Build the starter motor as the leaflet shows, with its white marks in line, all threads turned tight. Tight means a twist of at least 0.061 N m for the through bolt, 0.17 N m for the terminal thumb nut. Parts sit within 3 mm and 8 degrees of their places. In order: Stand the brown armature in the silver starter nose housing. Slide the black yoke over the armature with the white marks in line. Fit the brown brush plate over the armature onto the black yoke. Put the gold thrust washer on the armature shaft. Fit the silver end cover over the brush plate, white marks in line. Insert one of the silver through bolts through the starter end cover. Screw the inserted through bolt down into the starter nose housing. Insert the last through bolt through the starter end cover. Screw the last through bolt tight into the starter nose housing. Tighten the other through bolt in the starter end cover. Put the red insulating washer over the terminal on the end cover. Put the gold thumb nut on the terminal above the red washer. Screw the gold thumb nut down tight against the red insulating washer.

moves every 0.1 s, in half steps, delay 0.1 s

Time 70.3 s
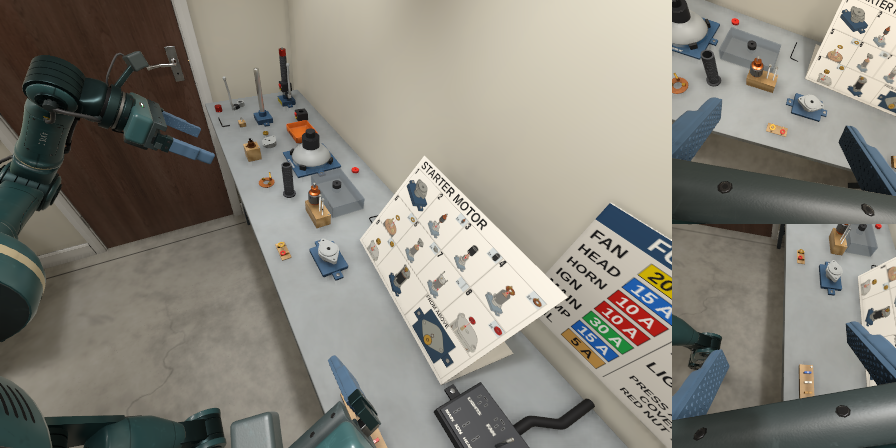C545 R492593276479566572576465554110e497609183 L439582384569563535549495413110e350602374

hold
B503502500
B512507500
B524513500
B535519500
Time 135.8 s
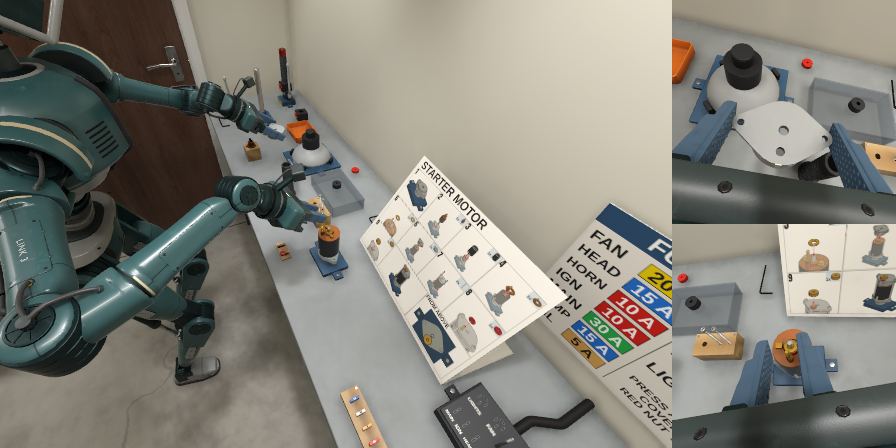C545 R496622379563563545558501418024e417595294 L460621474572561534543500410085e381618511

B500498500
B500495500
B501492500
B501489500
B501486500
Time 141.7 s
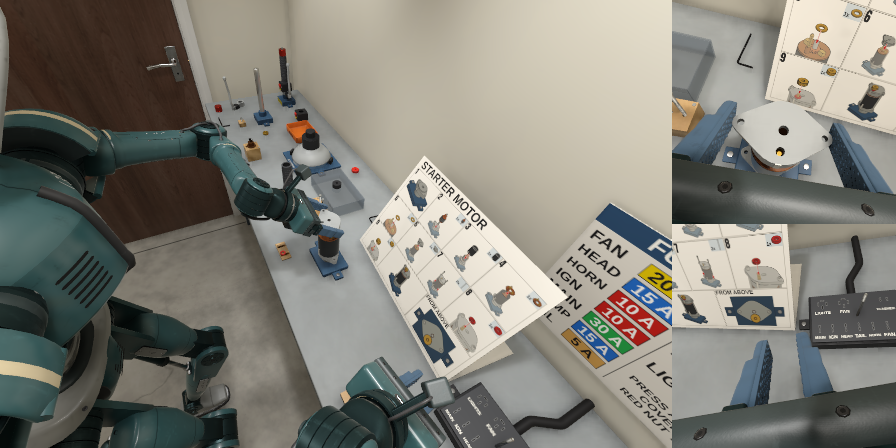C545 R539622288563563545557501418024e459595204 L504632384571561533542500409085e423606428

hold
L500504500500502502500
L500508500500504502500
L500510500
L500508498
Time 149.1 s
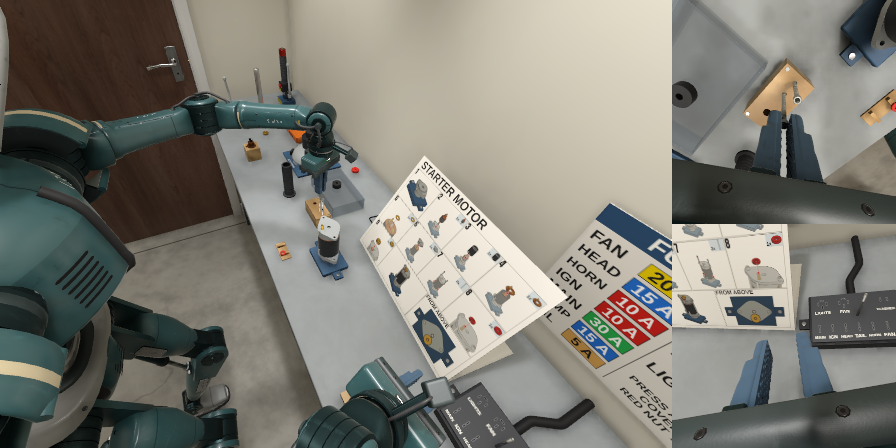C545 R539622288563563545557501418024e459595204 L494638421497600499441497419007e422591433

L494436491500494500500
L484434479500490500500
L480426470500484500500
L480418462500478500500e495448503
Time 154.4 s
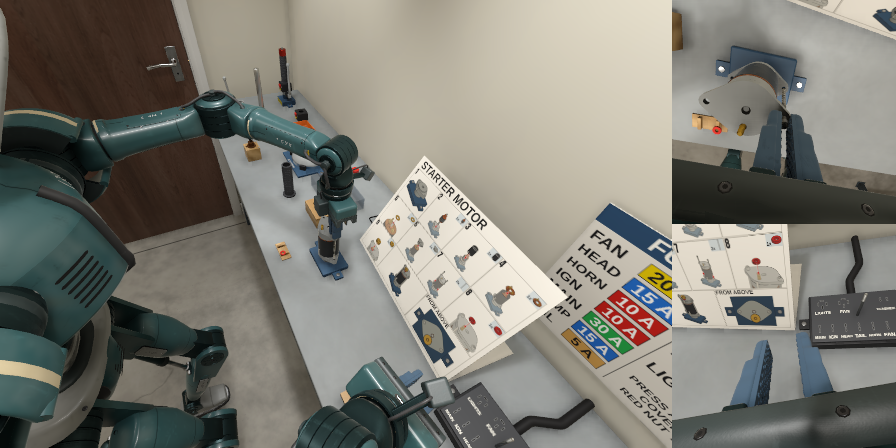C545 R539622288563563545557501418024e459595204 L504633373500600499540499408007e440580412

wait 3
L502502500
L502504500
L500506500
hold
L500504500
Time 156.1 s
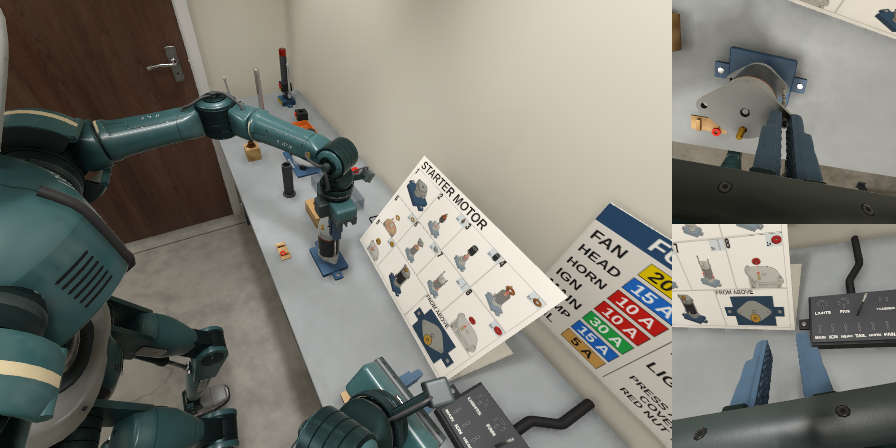C545 R539622288563563545557501418024e459595204 L504635374500600499540499408007e440581412

L500498500500588500500
L500498500500602500500
L500498500500602500500
L500498500500604500500
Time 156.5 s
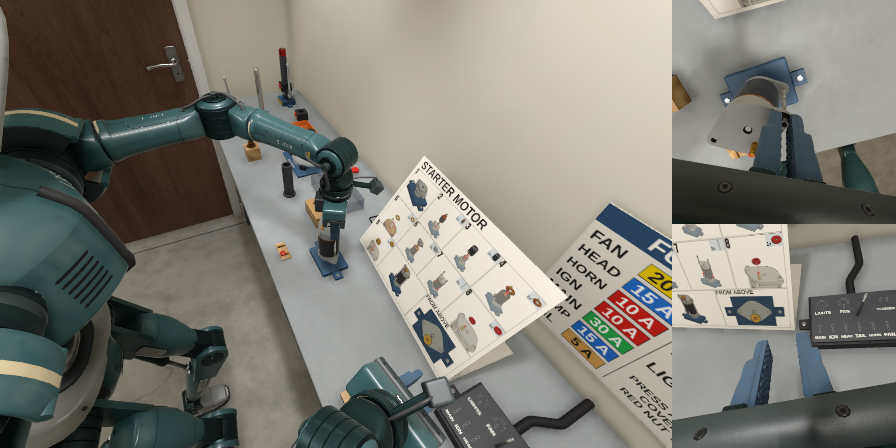C545 R539622288563563545558501418024e459595204 L504635374500600499480499402007e440581412

L500498500502604500500
L500498500502604500500
L500496500502604500500
L500496500500604500500
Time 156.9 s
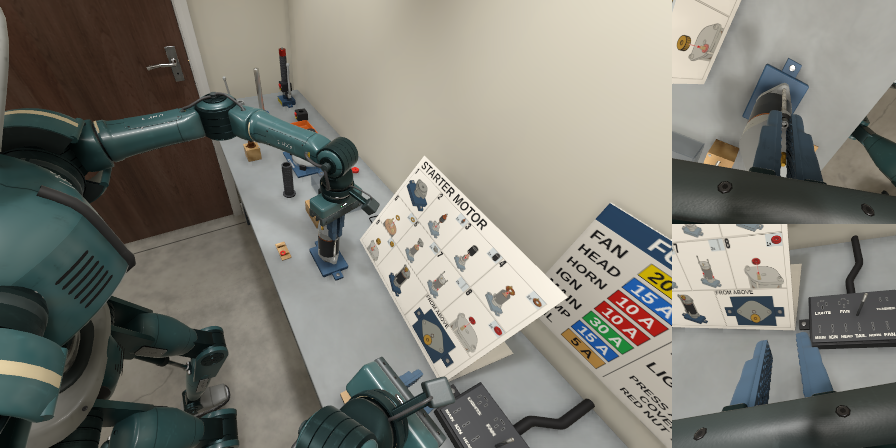C545 R539622288563563545557501418024e459595204 L505635374500600499417499445007e440581412

L500496500500604500500
L500496500500604500500
L500496500500602500500
L500496500502602500500
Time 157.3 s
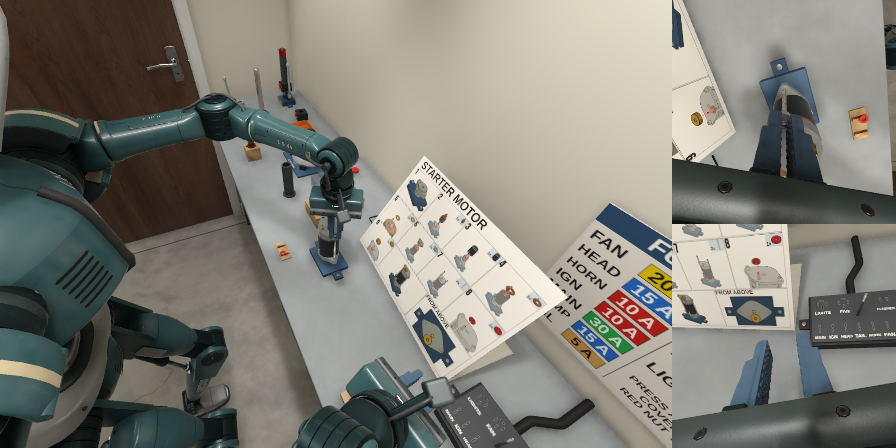C545 R539622288563563545557501418024e459595204 L505635374500600499402500519007e440582412

L500496500502604500500
L500496498500604500500
L500494498500604500500
L500494498502604500500
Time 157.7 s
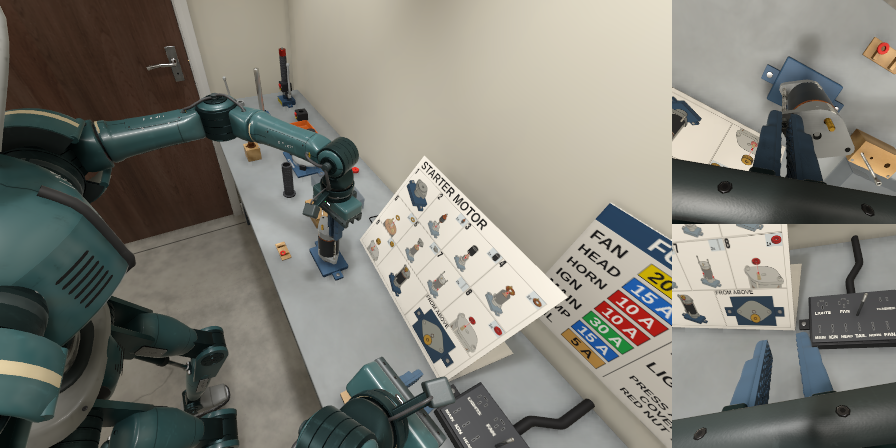C545 R539622288563563545558501418024e459595204 L505635374500600499444501583007e440582412

L500494498502604500500
L500494498500604500500
L500494498500596500500
L500494498500560500500
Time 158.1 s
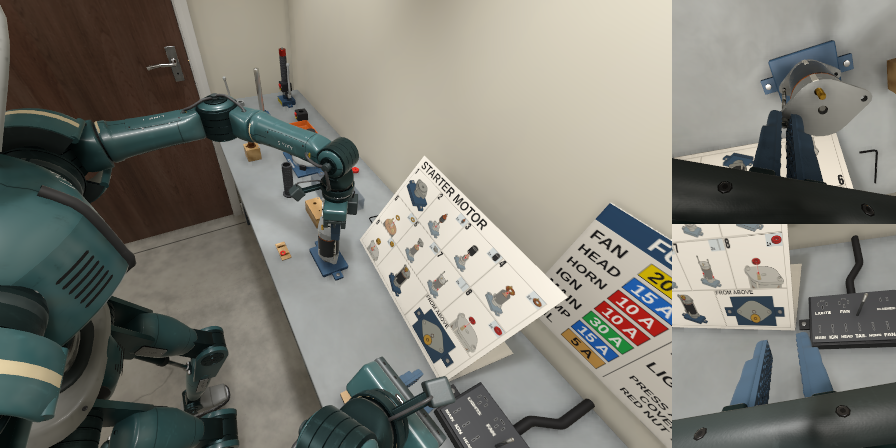C545 R539622288563563545558501418024e459595204 L505635374500600499518501598007e440582412

L500494500500522500500
hold
hold
L500500500500500500500
hold
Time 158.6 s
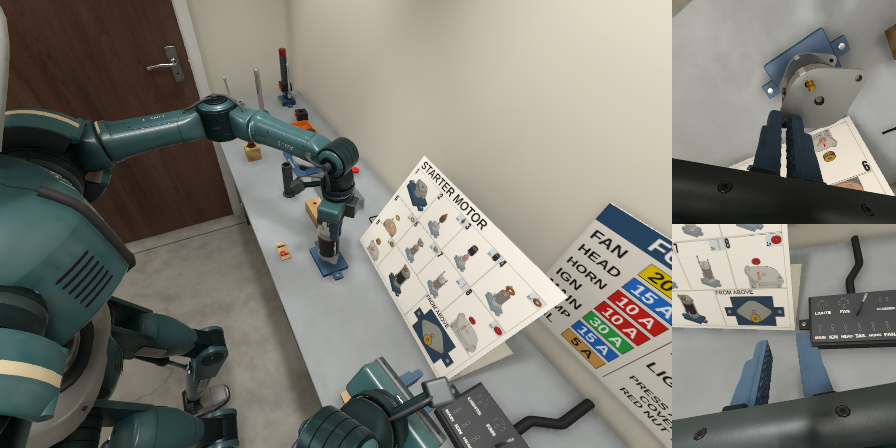C545 R539622288563563545557501418024e459595204 L505635374500600499535501594007e440582412

hold
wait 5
L500500500500500500510
L500500500500500500507
hold
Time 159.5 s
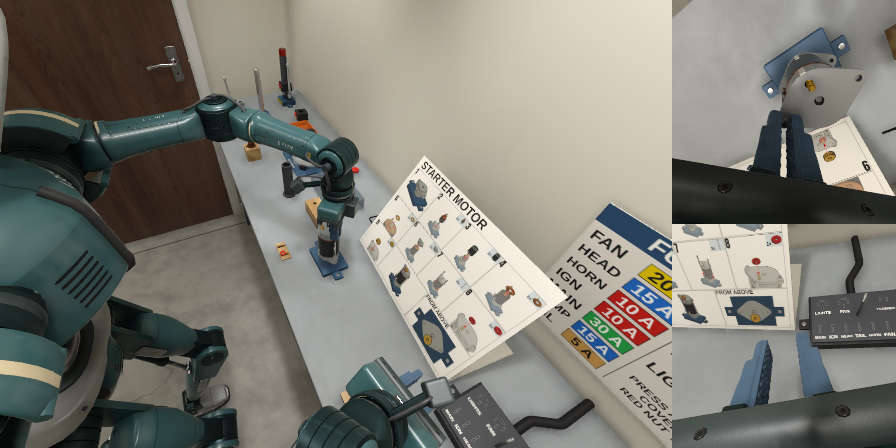C545 R539622288563563545557501418024e459595204 L505635374500600499535501593010e440582412

L500500500500472500500
L498500500500428500500
L498500500500402500500
L500500500500394500500
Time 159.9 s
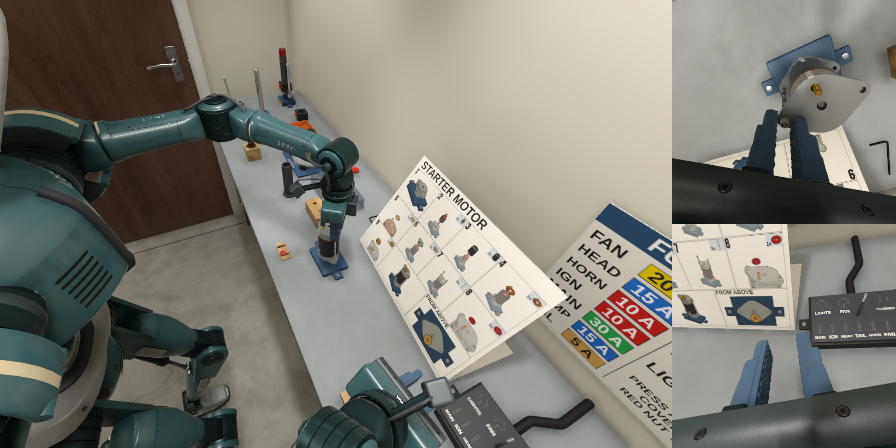C545 R539622288563563545557501418024e459595204 L505635374500600499511501599014e440582412

L500500500500392500500
L500500500500394500500
L500500500498394500500
L500500500498394500500
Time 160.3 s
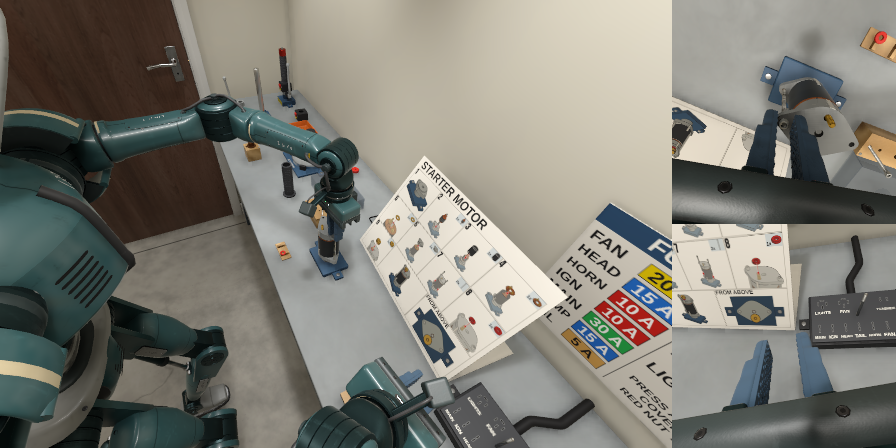C545 R539622288563563545557501418024e459595204 L505635374500600500436500577014e440582412

L500500500500394500500
L500500500500392500500
L500498498500392498500
L500500500500394498500
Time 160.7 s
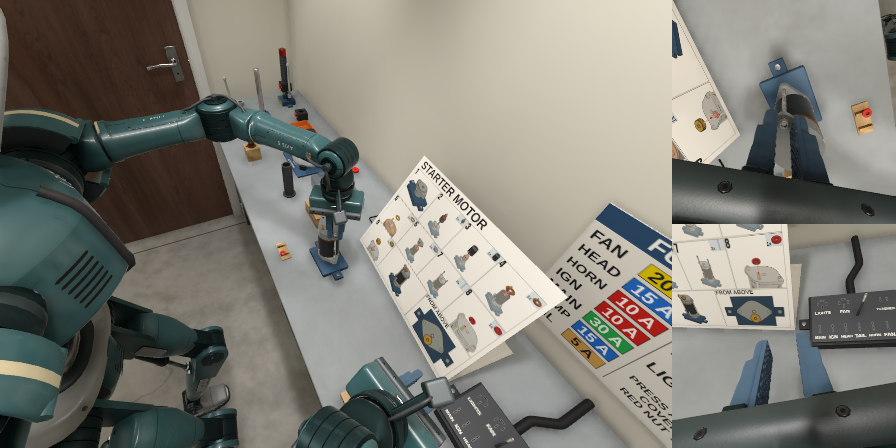C545 R539622288563563545557501418024e459595204 L505635374499600499400499507014e440582412

L500500500500394500500
L500500500498392500500
L500500500500392500500
L500500500500394500500
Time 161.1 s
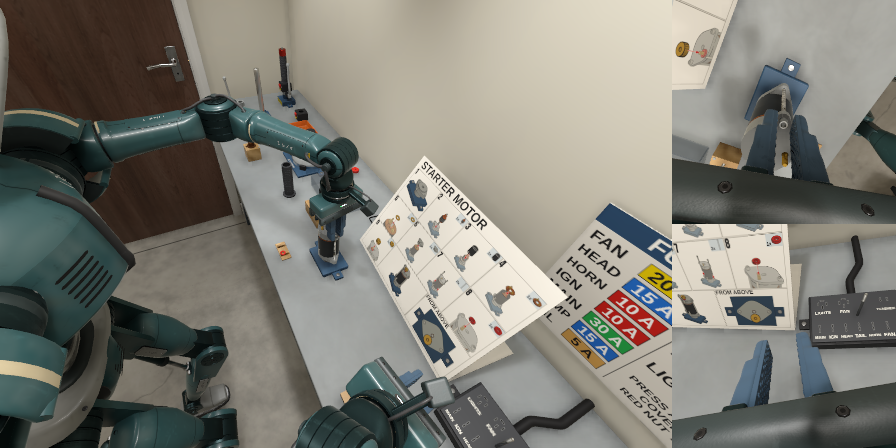C545 R539622288563563545557501418024e459595204 L505634373500600499426499433014e440582412

L500500500500394500500e498492500
L500500500500394500500
L500500500500394500500
L500500500500392500500
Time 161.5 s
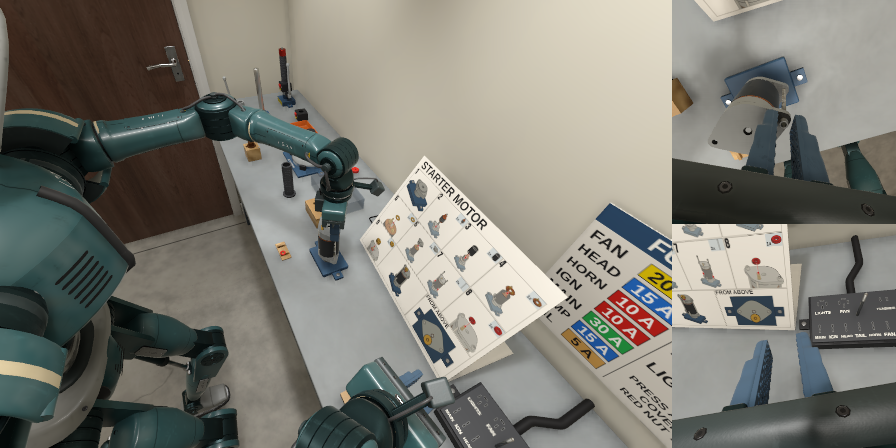C545 R539622288563563545557501418024e459595204 L505635374500600500496500400014e440581412

L500498500500392498500
L500498500500394498500
L500500500500394500500
L500500500498394500500
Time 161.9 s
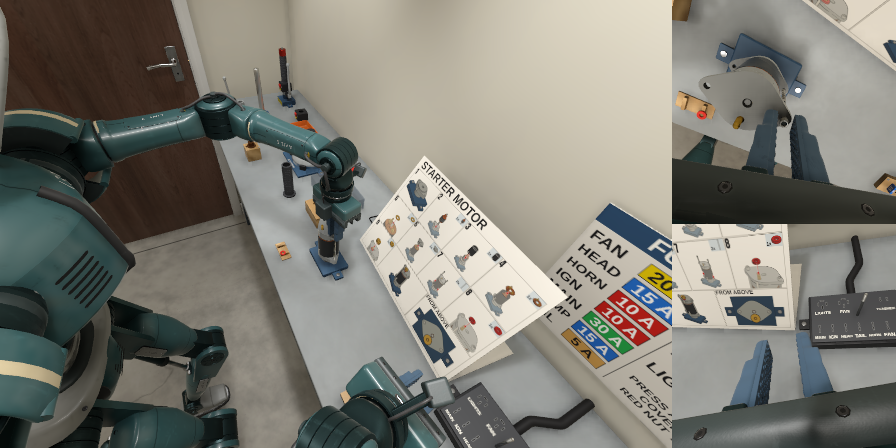C545 R539622288563563545558501418024e459595204 L505634373500600500570500428014e440581412

L500500500498394500500
L500500500500394500500
L500500500500420500500
L500500500500464500500
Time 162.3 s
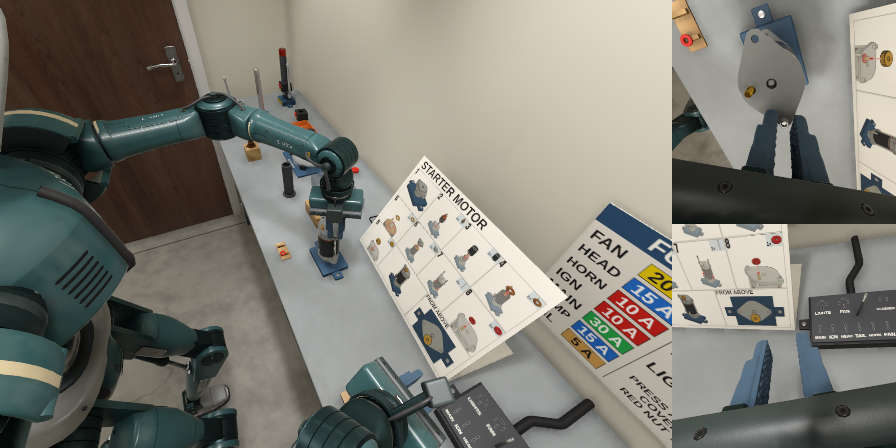C545 R539622288563563545558501418024e459595204 L505634373500600499600500500014e440581412

hold
hold
L500500500500500500486
hold
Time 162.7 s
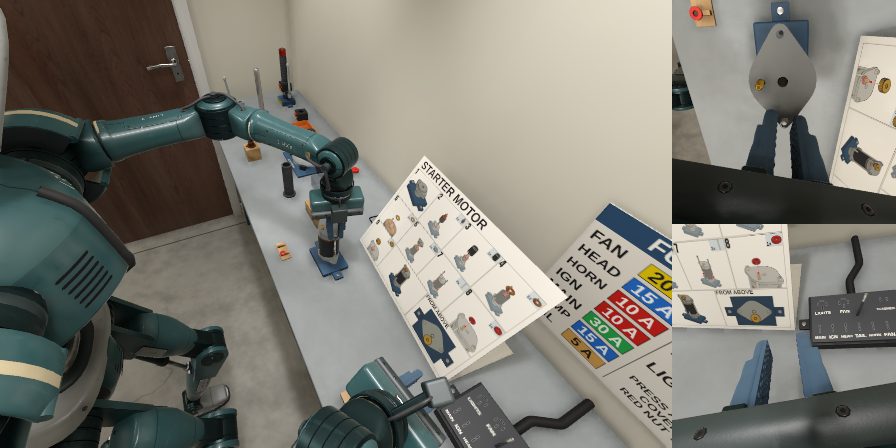C545 R539622288563563545557501418024e459595204 L505634373500600499599500516014e440581412

hold
hold
L500500500500510500500
L500500500500550500500
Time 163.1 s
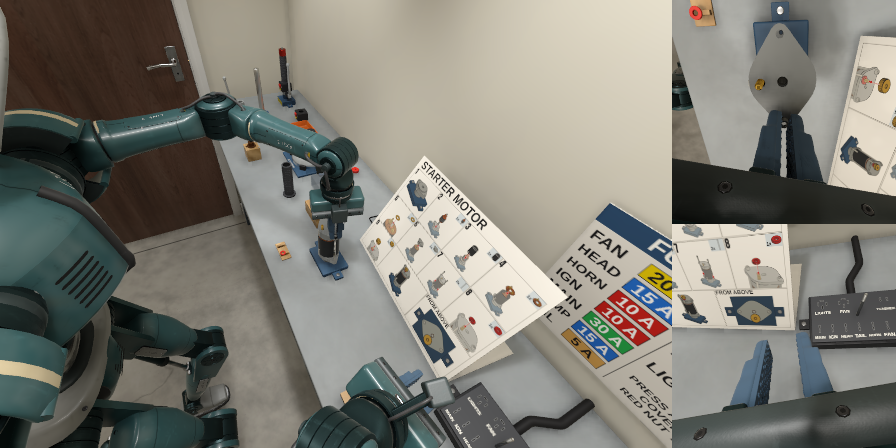C545 R539622288563563545557501418024e459595204 L505634373500600499599500516007e440581412

L500500500500588500500
L500500500500604500500
L500500500500606500500
L500500500502606500500
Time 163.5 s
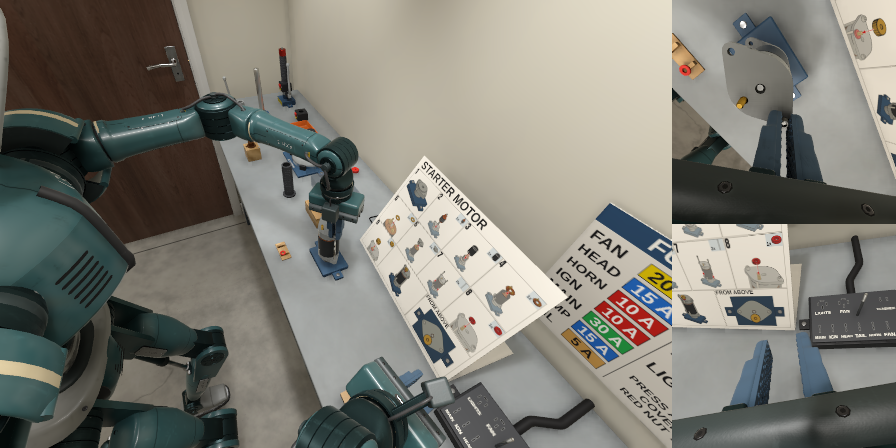C545 R539622288563563545558501418024e459595204 L505634374500600499588500453007e440581412

L500500500502606500500
L500500500500606500500
L500500500500608500500
L500500500502608500500
